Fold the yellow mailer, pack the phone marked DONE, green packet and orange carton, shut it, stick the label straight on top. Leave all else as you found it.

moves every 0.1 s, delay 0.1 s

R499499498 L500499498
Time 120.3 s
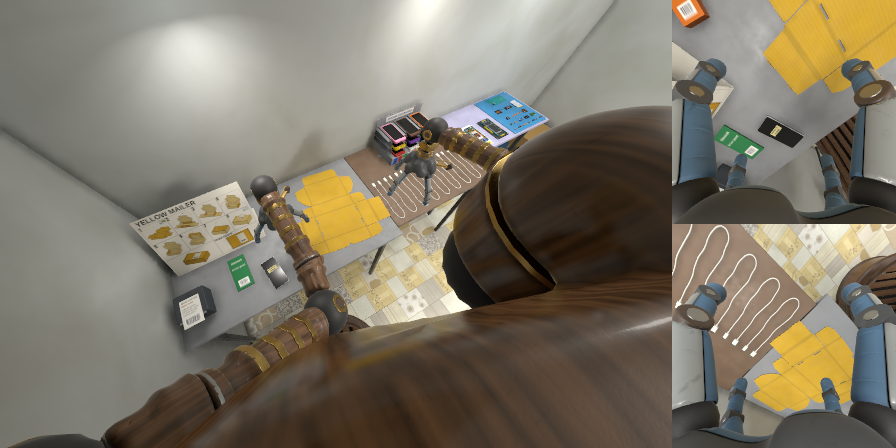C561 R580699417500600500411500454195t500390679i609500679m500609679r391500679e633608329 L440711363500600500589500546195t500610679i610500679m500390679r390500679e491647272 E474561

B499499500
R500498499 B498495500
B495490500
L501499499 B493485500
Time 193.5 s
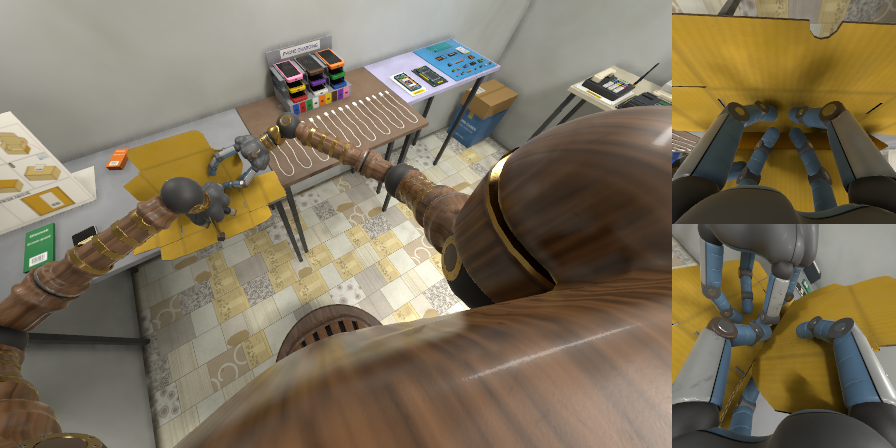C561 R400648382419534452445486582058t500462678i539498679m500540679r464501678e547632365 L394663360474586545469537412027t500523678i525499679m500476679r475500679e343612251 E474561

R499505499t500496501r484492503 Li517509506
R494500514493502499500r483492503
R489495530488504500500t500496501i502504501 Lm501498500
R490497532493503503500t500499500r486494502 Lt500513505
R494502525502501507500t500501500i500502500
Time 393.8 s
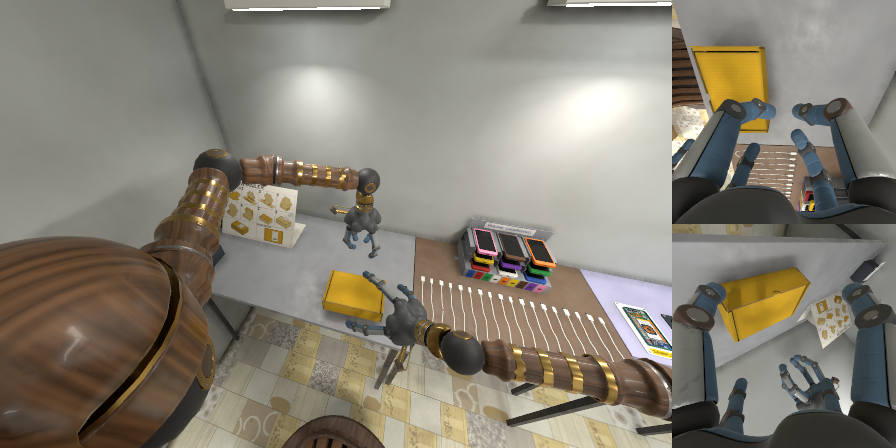C543 R531669344453557567467418546195t500390679i610500679m500610679r390500679e657599261 L520663408499600501447499585080t500530679i529500679m500430679r471500679e423569378 E525542

Lm500512500
Lm500512500
Lm500512500
Lm500512500
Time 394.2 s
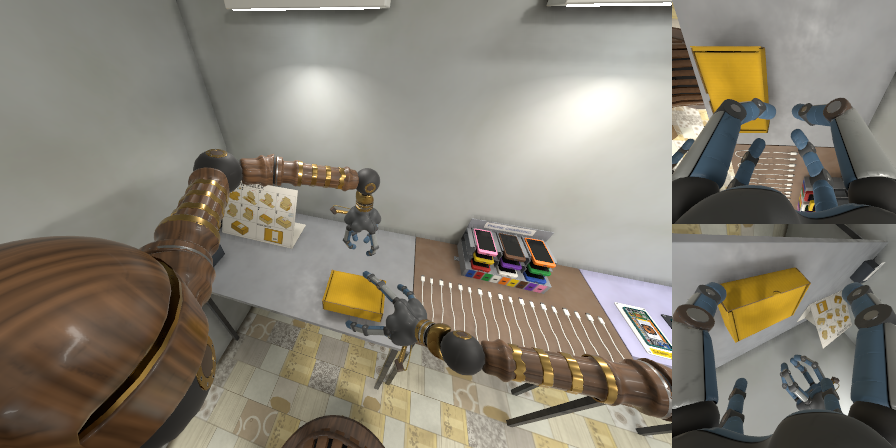C543 R531669344453557567467418546195t500390679i610500679m500610679r390500679e657599261 L520663408499600501447499585066t500530679i529500679m500444679r471500679e423569378 E525542

Lm500512500
Lm500512500
Lm500512500
Ri502500499r498500499 Lm500512500
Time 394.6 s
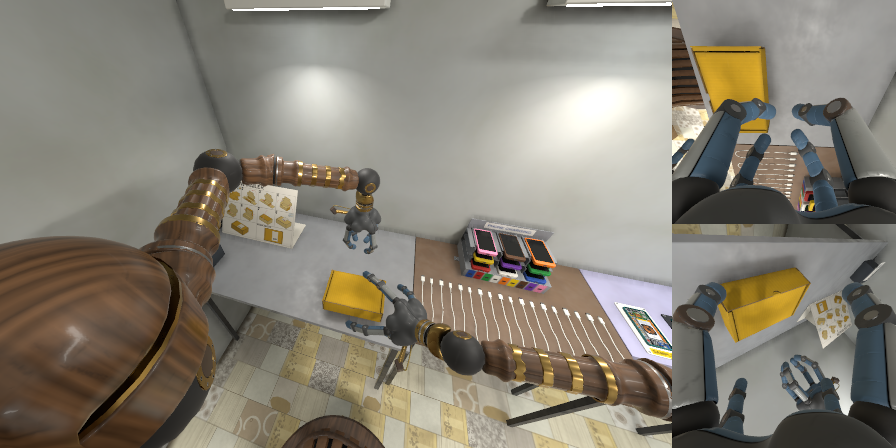C543 R531669344453557567467418546195t500390679i610500679m500610679r390500679e657599261 L520663408499600501447499585052t500530679i529500679m500458679r471500679e423569378 E525542

Ri511500495r489500495 Lt500498499i498500499m500502499r502500499
Ri517500492r479500490 Lt500495498i493500497m500503497r507500497
Ri524500487r470500483 Lt500494497i491500496m500504496r509500496
Ri524500485r479500487 Lr507500497
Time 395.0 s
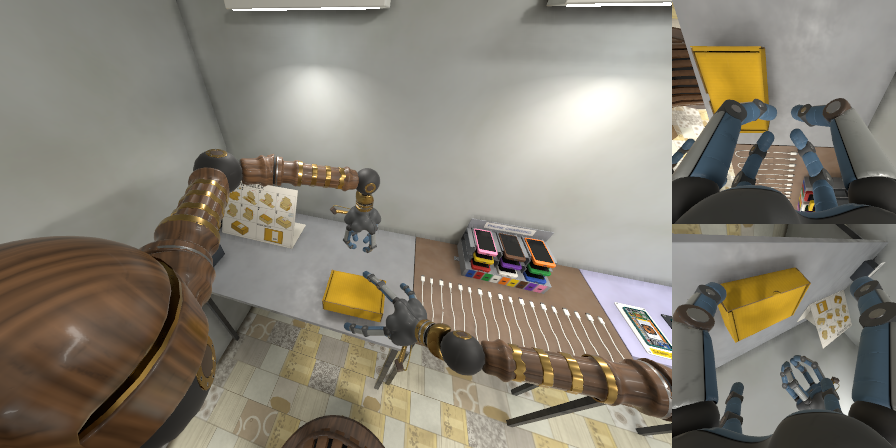C543 R531669344453557567467418546195t500390679i622500674m500610679r376500673e657599261 L520663408499600501447499585042t500527678i526500677m500465677r474500677e423569378 E525542

Ri520500486r484500488 Lm500503499
Rr492500493
Rr494500495
hold
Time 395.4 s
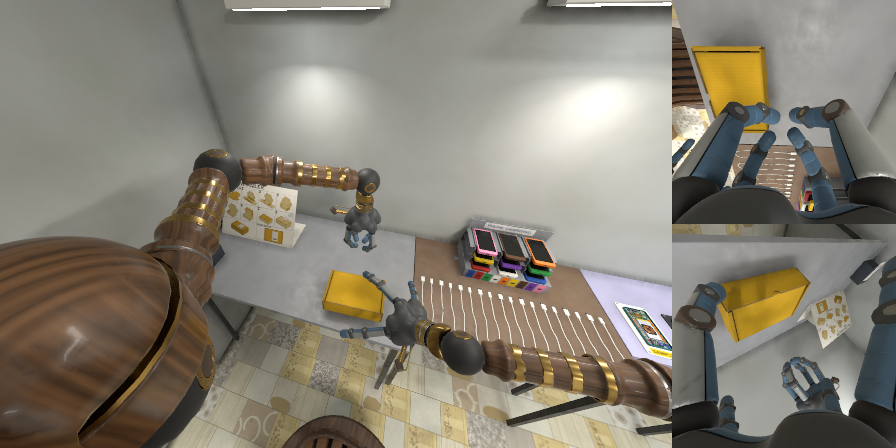C543 R531669344453557567467418546195t500390679i645500659m500610679r356500659e657599261 L520663408499600501447499585035t500524676i521500675m500469676r479500675e423569378 E525542

Lt500506503i509500504m500501503r491500504
L501499498 B500501500
B500502500
L502499498 B499503499
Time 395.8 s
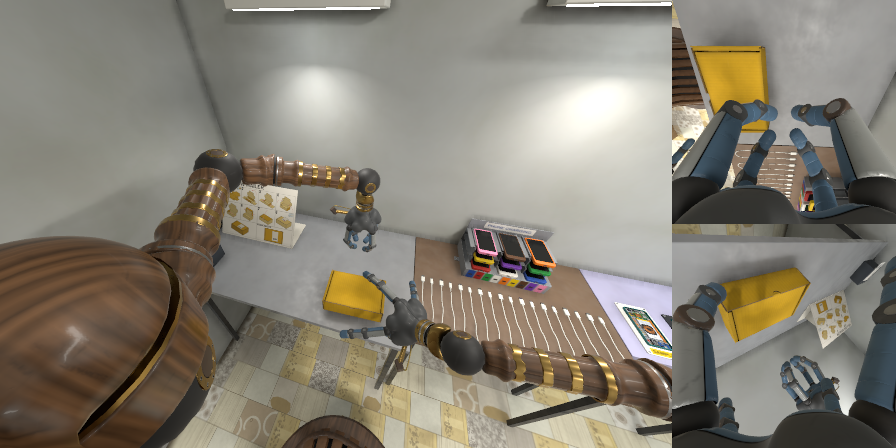C543 R531669345453557567467418546195t500390679i645500658m500610679r354500657e657599261 L521663407499600501447499585040t500529679i528500678m500469678r472500678e423569378 E525542

L502499498 B499504499
L503499498 B499505500
L504499498 B499505500
L505500498 B499506499
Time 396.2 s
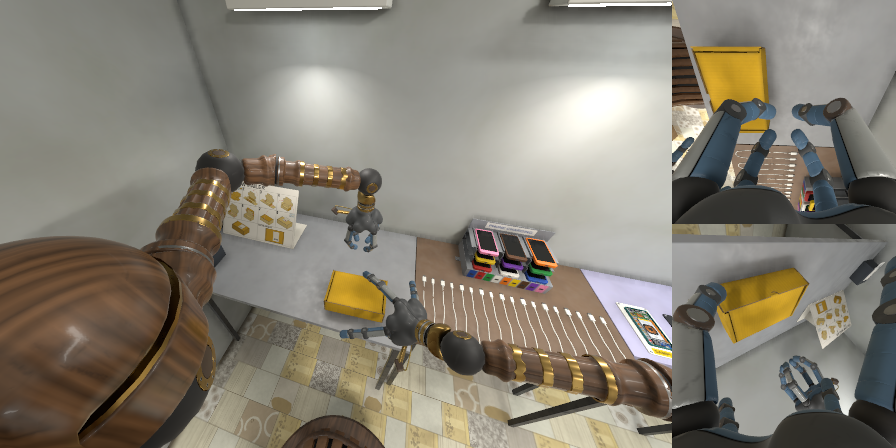C543 R531669344453557567467418546195t500390679i645500658m500610679r354500657e657599261 L522663407499600501447499585040t500530679i529500679m500470679r471500679e424569378 E525542

L506500497 B499507499
L506499497 B499508499
L506499497 B498509498
L507499497 B498510498
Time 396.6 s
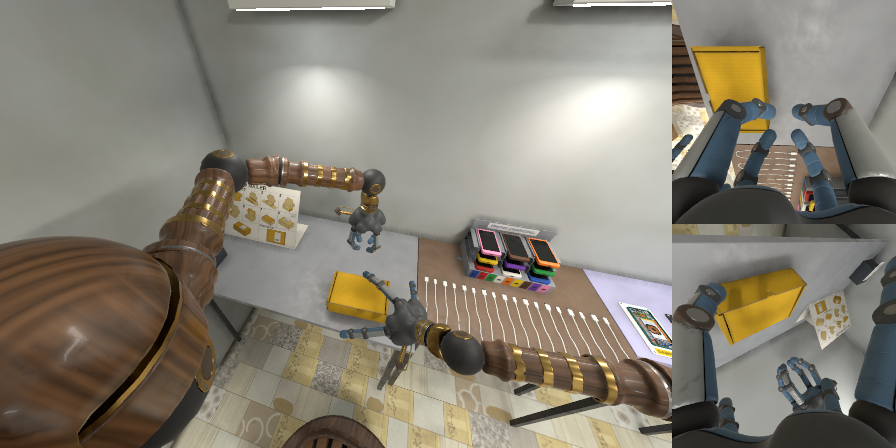C543 R531669344453557567467418546195t500390679i645500658m500610679r354500657e657599261 L525663406499600501447499585040t500530679i529500679m500470679r471500679e427569378 E525542

L508499496500499500500 B498511499
L508499496 B498511499
L509499497 B498512498
L509499497 B498512498
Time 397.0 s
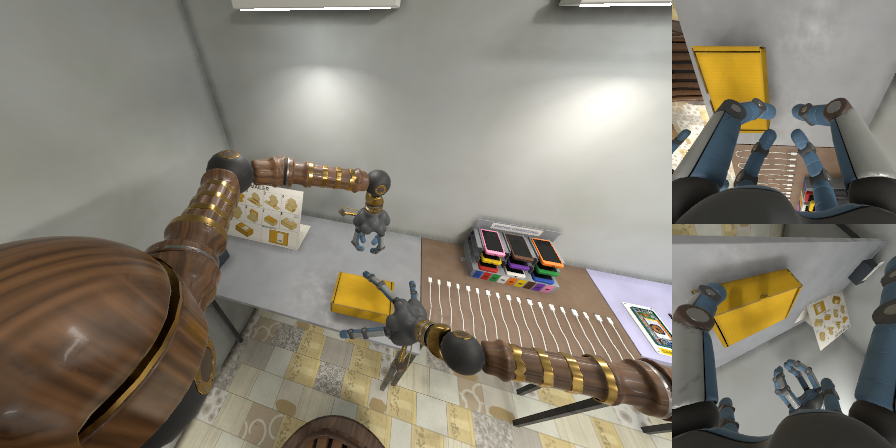C543 R531669344453557567467418546195t500390679i645500658m500610679r354500657e657599261 L529663405499600501446499584040t500530679i529500679m500470679r471500679e430570379 E525542

L510499496e513498502 B498513498
L511499495e513499501 B498514498
R499499499 L511498495 B498514498
L510499496500499500500 B497514498
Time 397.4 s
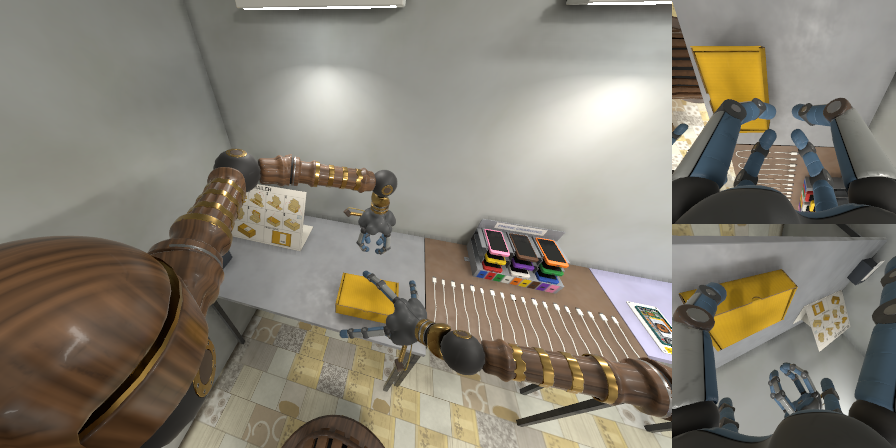C543 R530669345453557567467418546195t500390679i645500658m500610679r354500657e657600261 L533664404499600501446499584040t500530679i529500679m500470679r471500679e434571379 E525542

L511501496 B497515498
L512498496 B497516498
L512499495 B497516498
L512500496501499499500 B497516498
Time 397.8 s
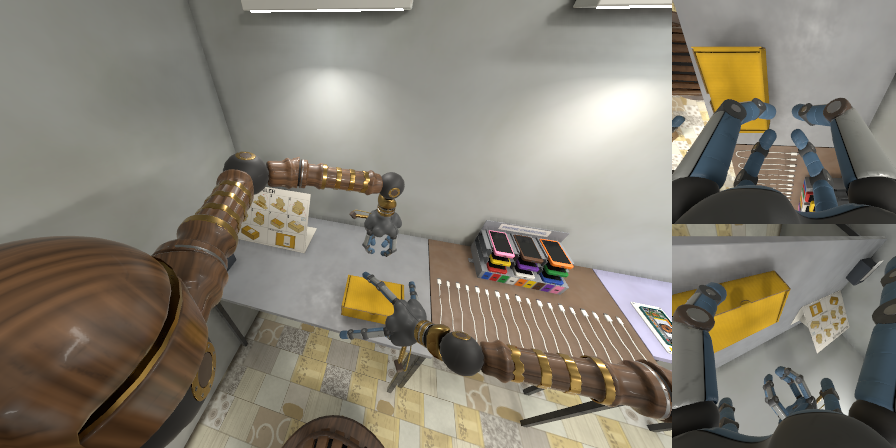C543 R530670344453557567467418546195t500390679i645500658m500610679r354500657e657600261 L539664403499600500445499584040t500530679i529500679m500470679r471500679e440571380 E525542

L512499496 B498516498
L512499495e516500501 B498516497
L513499495 B497517497
L513498496 B497517498
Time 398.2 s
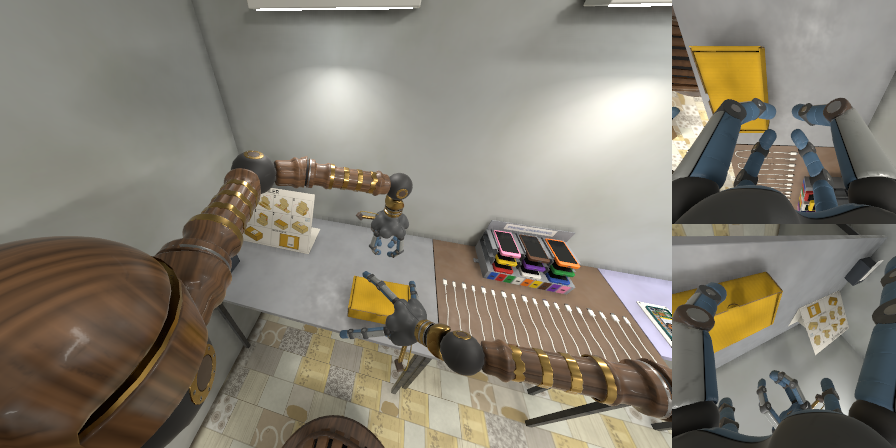C543 R531669344453557567467418547195t500390679i645500658m500610679r354500657e657599261 L545663401499600501444499583040t500530679i529500679m500470679r471500679e445570380 E525542

L512498495500499500500 B497517498
L512500495 B497516498
L512500496 B497516498
L513499496 B497516497
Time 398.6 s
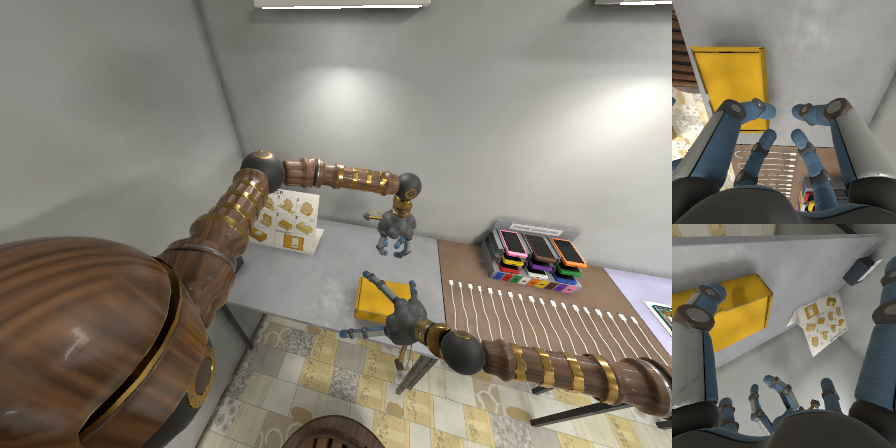C543 R531669344453557567467418546195t500390679i645500658m500610679r354500657e658599261 L551663400499600501444499583040t500530679i529500679m500470679r471500679e450571380 E525542

L512499496e514500499 B497516497
L512499495500499500500 B497516498
L511499496 B498516498
L511500496 B498516498
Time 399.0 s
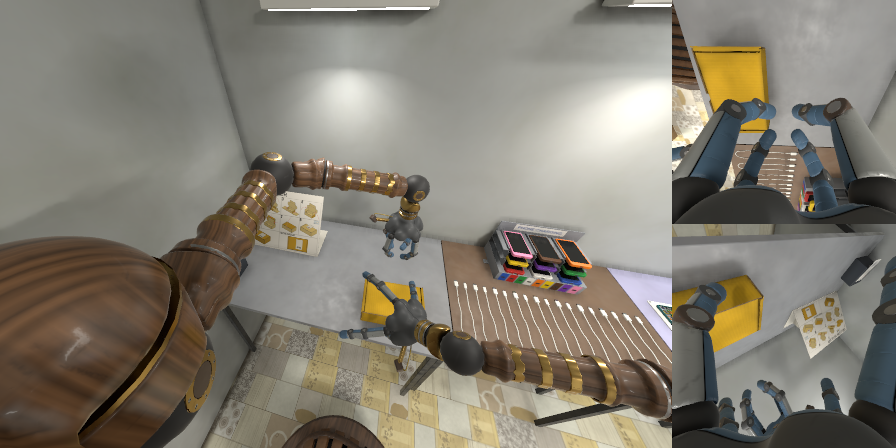C543 R530670344453557567467418546195t500390679i645500658m500610679r354500657e657599261 L556664398499600501443499582040t500530679i529500679m500470679r471500679e456572380 E525542

L511499497 B497515498
L511499496 B497514498
L510499495 B498514498
L510499496500499500500 B498513498
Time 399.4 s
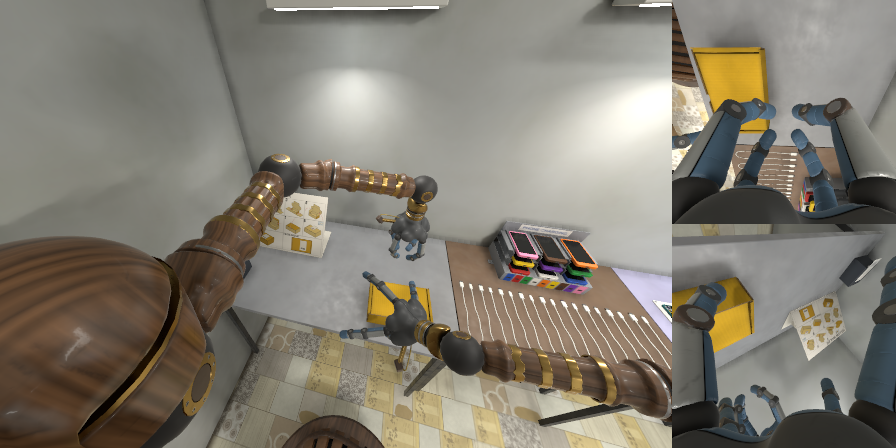C543 R530670344453557567467418546195t500390679i645500658m500610679r354500657e657599261 L562663397499600501443499582040t500530679i529500679m500470679r471500679e461573379 E525542

L509499497 B497512498
L509499497e512500498 B498512498
L508499497e510499498 B498512498
L507499498 B498511499
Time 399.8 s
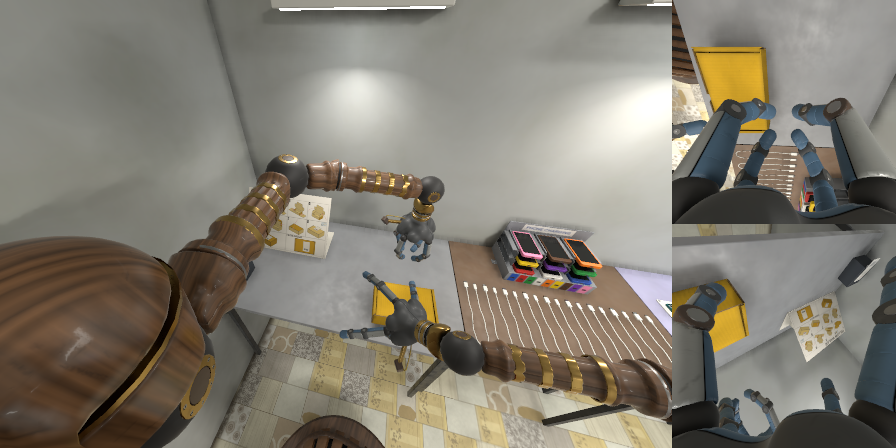C543 R530669345453557567467418546195t500390679i645500658m500610679r354500657e657599261 L566663396499600501442499582040t500530679i529500679m500470679r471500679e465573379 E525542

L507500497 B498510499
L507499497 B499509499
L506499498 B499508498
L505499498500499499500 B499508499
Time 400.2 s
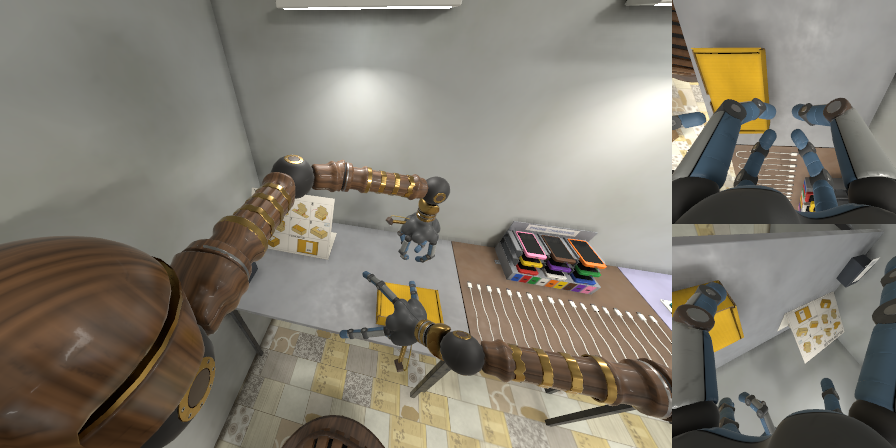C543 R530669344453557567467418546195t500390679i645500658m500610679r354500657e657599261 L569663395499600501442499582040t500530679i529500679m500470679r471500679e469573378 E525542

L505499497 B498507499
L503499498 B499506499
L503499498 B499505499
L503499498 B499504500
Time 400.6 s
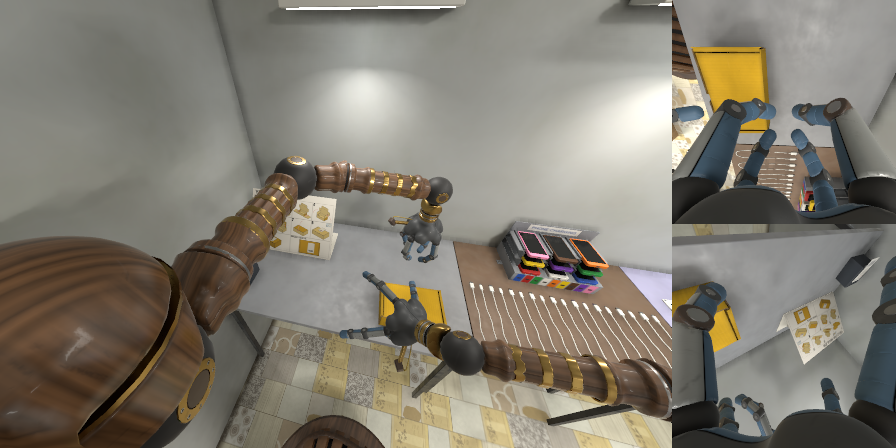C543 R530669344453557567467418546195t500390679i645500658m500610679r354500657e657599261 L572663395500600500442499581040t500530679i529500679m500470679r471500679e470573378 E525542

B499503500
L500499499
B500501499
L500499499
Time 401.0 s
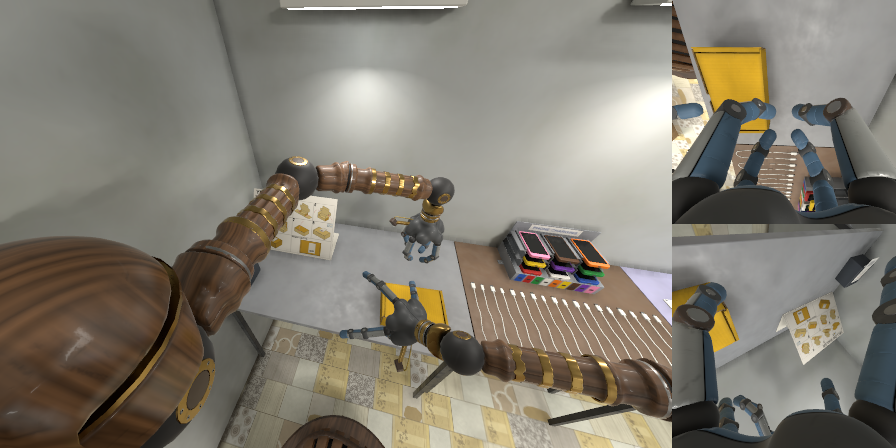C543 R530669344453557567467418546195t500390679i645500658m500610679r354500657e656599261 L573663394500600500442500581040t500530679i529500679m500470679r471500679e471573378 E525542

hold
hold
R480501501501500500500t500501500m500499500
R460503503502500501500t500507500m500493500
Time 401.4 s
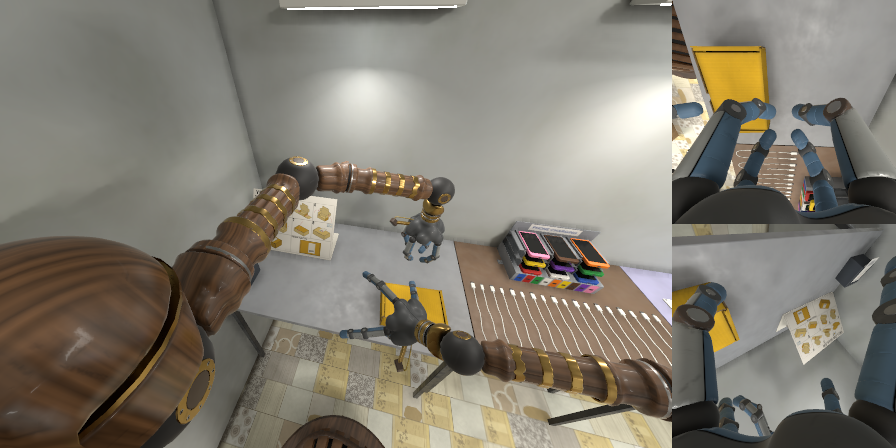C543 R530669345453557567467418546195t500390679i645500658m500610679r354500657e656599261 L573663394500600500442499581040t500530679i529500679m500470679r471500679e471573378 E525542

R453504504502500501500t500512500m500488500e472535528
R454504505502500501500t500511500m500489500e470531528
R454504504502500502500t500509499m500490499e468531525
R454503503502500502500t500506500m500490500e467531522
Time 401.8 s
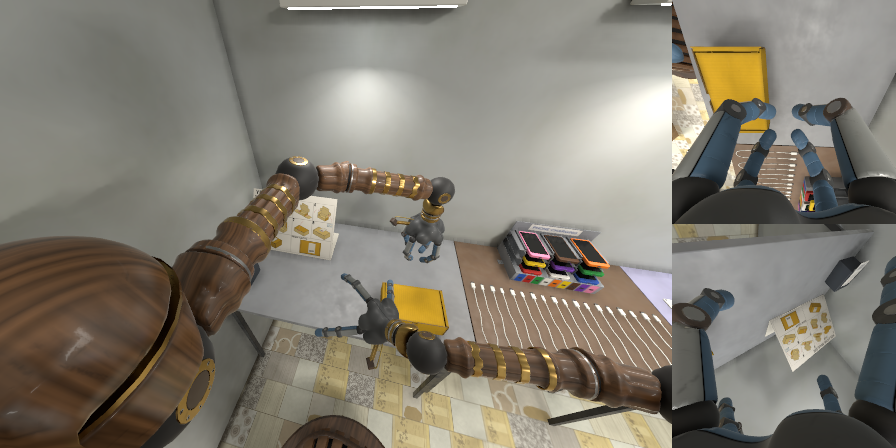C543 R510671346451554568468416544176t500402679i645500658m500598679r354500657e645613272 L573663394500600500442499581040t500530679i529500679m500470679r471500679e471573378 E525542

R455503502503500502500t500505500m500489500e465529521
R455504502t500505500m500489500
R455504503502500501500t500507500m500489500
R456503504503500502500t500508500m500489500
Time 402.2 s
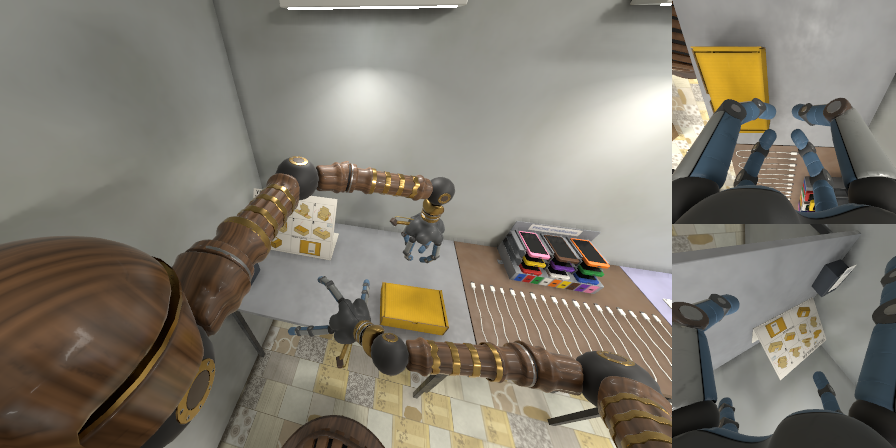C543 R490673348450551570470414541156t500409679i645500658m500585679r354500657e629626282 L573663394500600500442499581040t500530679i529500679m500470679r471500679e471573378 E525542

R456503504t500508500m500489500e462522514
R455503503502500502500t500508500m500489500e461517516
R455504503503500502500t500508500m500488500e461517513
R456504503t500508500m500488500
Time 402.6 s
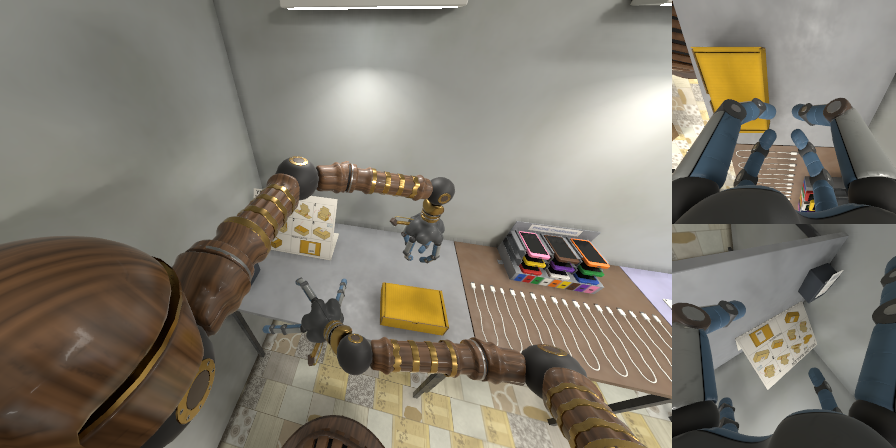C543 R470675350449548572473412539133t500419679i645500658m500572679r354500657e611637289 L573663394500600500442500581040t500530679i529500679m500470679r471500679e471573378 E525542

R457504504502500501500t500508500m500488500
R457504505503499502500t500508500m500488500e462513507
R457506506503499502500t500510500m500488500e463510508
R459507508503500502500t500511500m500487500e462508507
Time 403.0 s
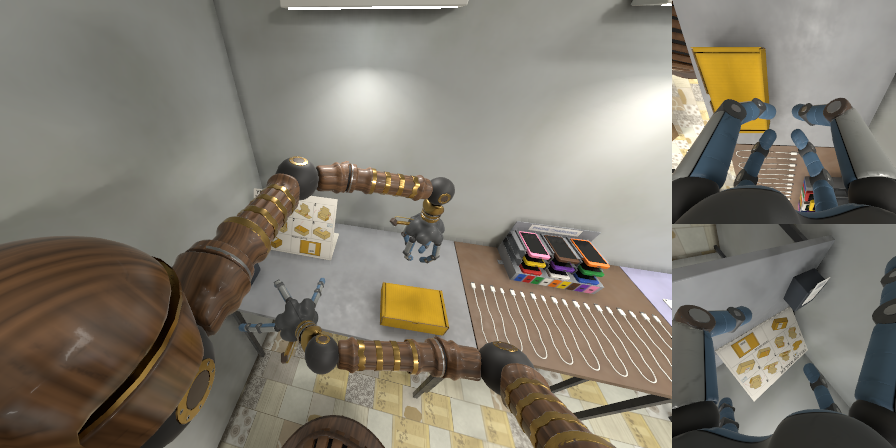C543 R450677353448544573474410536110t500429679i645500658m500558679r354500657e592644293 L573663394500600500442500581040t500530679i529500679m500470679r471500679e472573378 E525542

R460508509502500502500t500512500m500487500e463507506
R460508510502499502500t500512500m500487500e463505505
R461510512503499502500t500512500m500487500e463503505
R462511513t500513500m500487500e463500505
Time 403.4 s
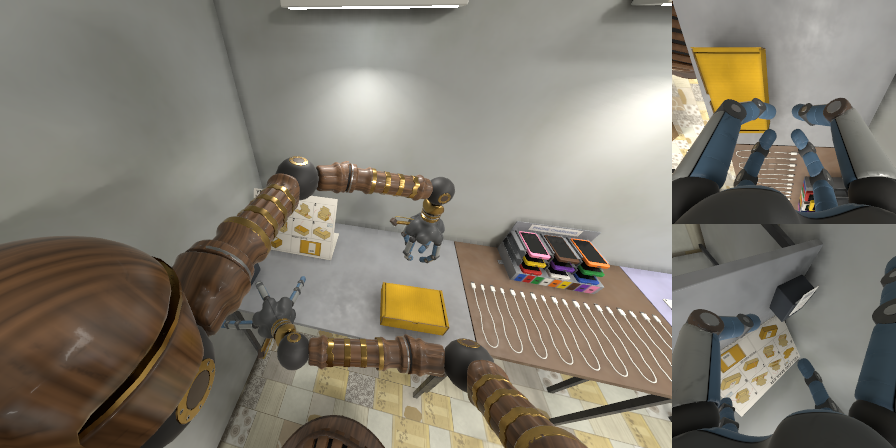C543 R432681357447541574476409533080t500444679i645500658m500543679r354500657e575648295 L573663394500600500442500581040t500530679i529500679m500470679r471500679e472573378 E525542

R462512514502500502500t500513500m500487500e463499505
R463512516502500502500t500513500m500487500e463498504
R464514517502499501500t500513500m500492500e462496504
R465515518503499501500t500513500m500493499e461494503
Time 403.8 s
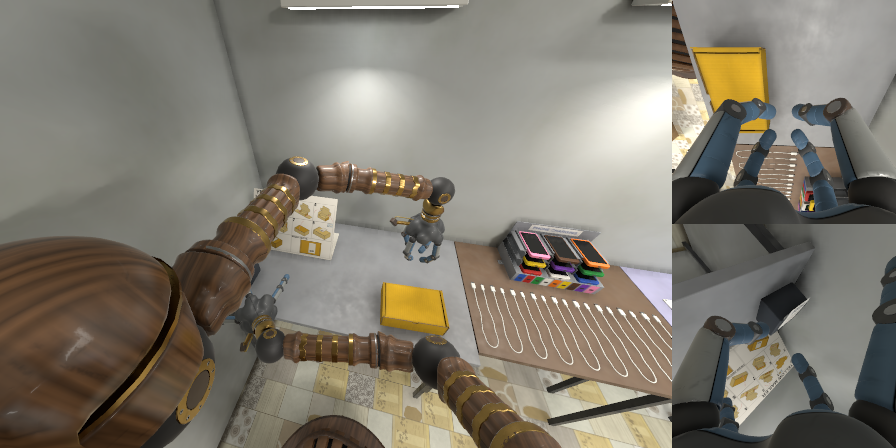C543 R415687364446538575478407531049t500460679i645500658m500529680r354500657e557648297 L573663394500600500442500581040t500530679i529500679m500470679r471500679e472573378 E525542

R465515519503499502500t500513500m500495499e459492502
R468513518t500504500e461491501
R481507511t500507496i497500502m500487494r503500503e476494501
Rt500503500i501500500m500499500r500499500e493497502
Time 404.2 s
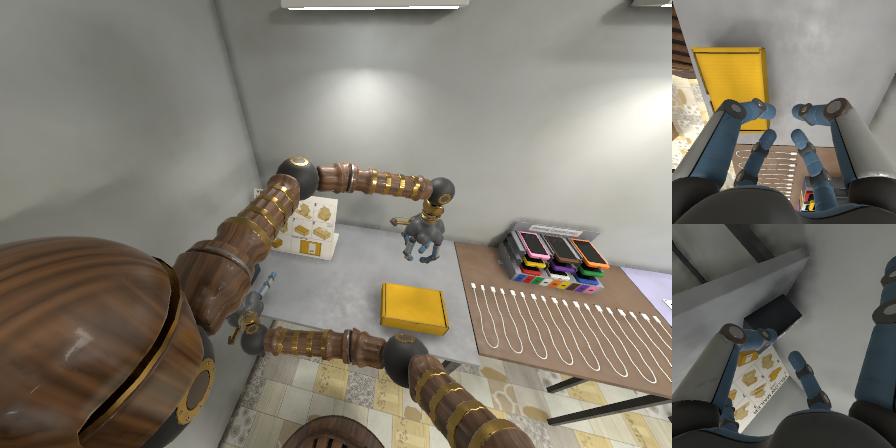C543 R400695372445535576479406528031t500472679i645500658m500523679r354500657e539645297 L573663394500600500442500581040t500530679i529500679m500470679r471500679e473573378 E525542

R501497500t500505498i500499500m500495497r501500501
Rt500510496i496500504m500489494r503500503
Rt500500501i501500499m500504502r499500498
Rt500501500i500501500m500500501r499500499
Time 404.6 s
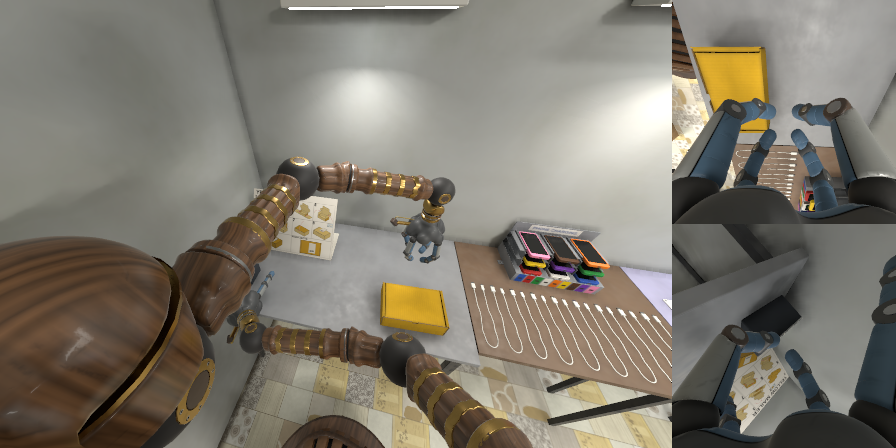C543 R399694372445535576479406528013t500481675i644500660m500513674r357500660e537644297 L573663394500600500442500581040t500530679i529500679m500470679r471500679e472573378 E525542

R500498499t500504499i497500503m500496498r502500501
R500498500t500499501i502500498m500506502r498500498
R501498500m500507503
Rt500495503
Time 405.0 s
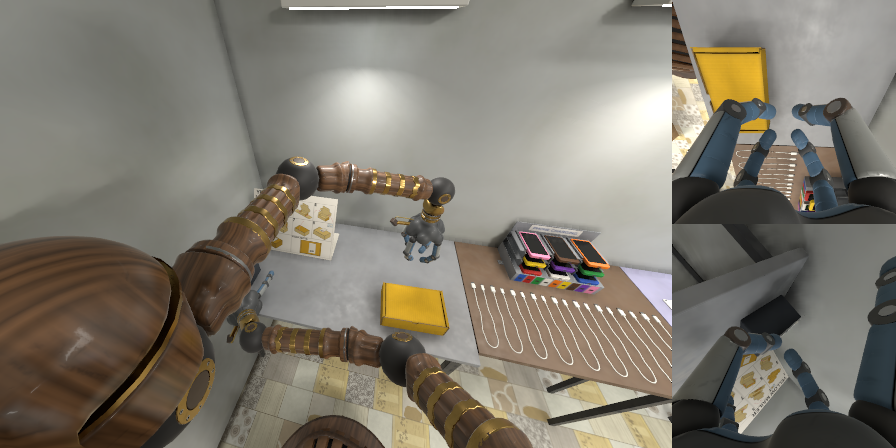C543 R399694372445535576479406528016t500481677i643500660m500516676r357500659e537644297 L573663394500600500442500581040t500530679i529500679m500470679r471500679e472573378 E525542

hold
hold
R495502505
R490505511
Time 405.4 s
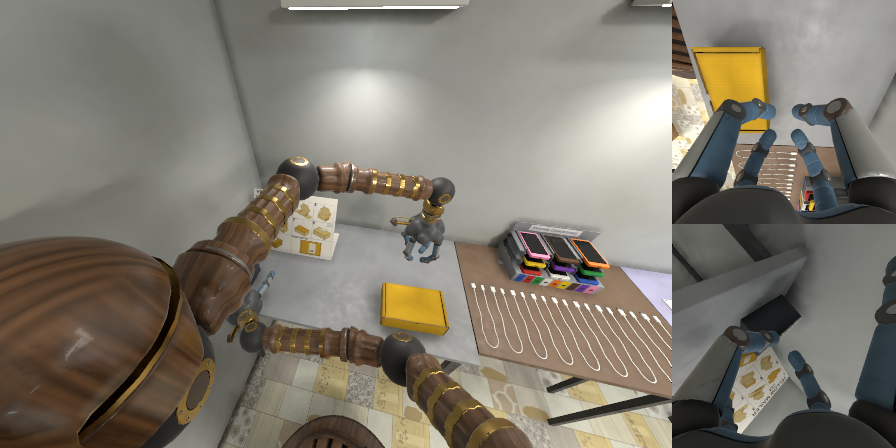C543 R399694373445535576479406528026t500477679i646500657m500523679r354500657e537644297 L573663394500600500442500581040t500530679i529500679m500470679r471500679e472573378 E525542

R490506513
R492505511
R494503508
R496501507
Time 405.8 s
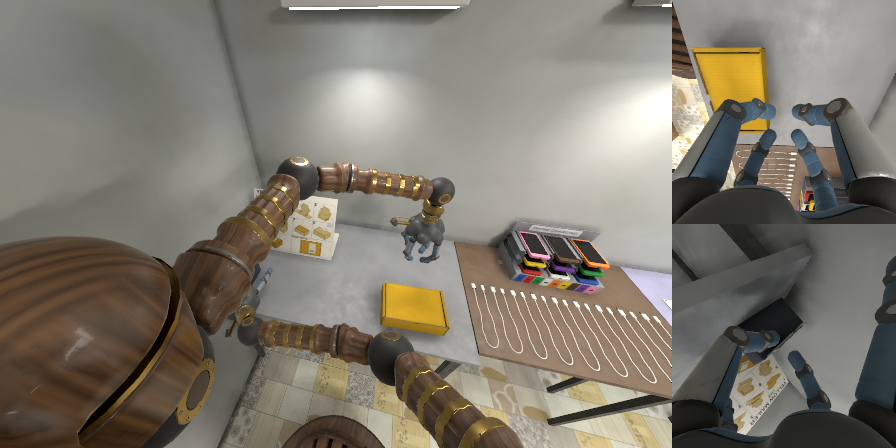C543 R395697378445535576479406528026t500477679i646500657m500523679r354500657e530642297 L573663394500600500442500581040t500530679i529500679m500470679r471500679e473573377 E525542

R496501505
R496502505
hold
hold
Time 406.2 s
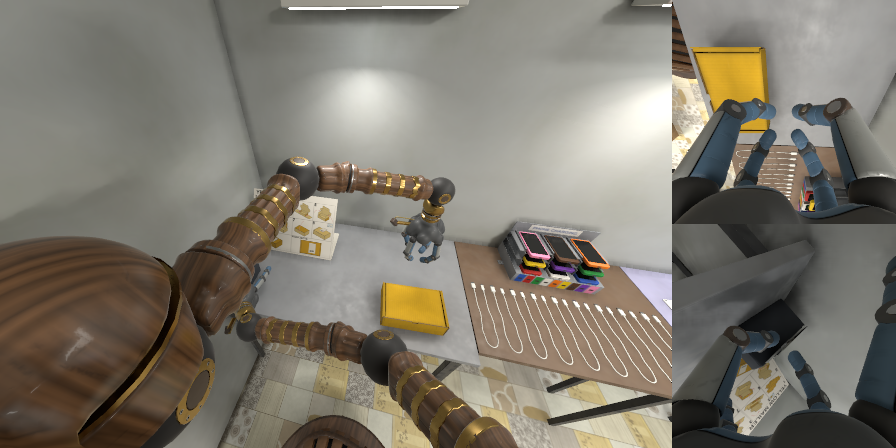C543 R392698381445535576479406528026t500477679i646500657m500523679r354500657e525640297 L573663394500600500442500581040t500530679i529500679m500470679r471500679e473573378 E525542

hold
hold
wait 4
Rt500505500m500495500
hold
